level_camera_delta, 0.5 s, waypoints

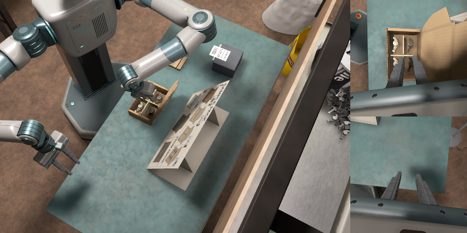R -394 1389 414, 33 93 -19, -50 0 -87, 40. L -110 1428 742, 22 96 18, 94 -16 -32, 23. Base. Camera 1539, 0 91 41, 100 -1 0

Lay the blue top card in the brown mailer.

R501500501500500500500 L517487625475423507540 B500500500
